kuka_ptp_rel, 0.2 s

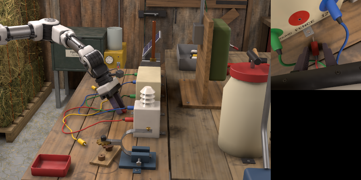R joints -49 90 100 103 -66 -57 -45, 843 -58 15, 48 -15 -86, -30 -95 0, 32. Torso joints 675. Camera 917 -1412 605, -1 94 -35, 100 2 1

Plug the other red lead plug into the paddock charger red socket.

GRIP(0.3)
